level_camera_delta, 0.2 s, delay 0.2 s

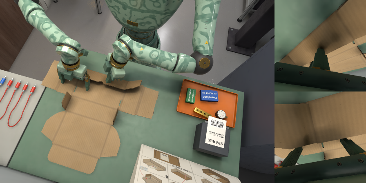R -243 794 321, -9 95 -31, 96 0 -29, 110. L -88 764 332, -35 90 -24, 32 -13 -94, 0. Base. Camera 1591, 5 94 34, 100 -6 0

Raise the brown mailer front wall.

R500517501502499499501 L497511494500500498500 B500500500
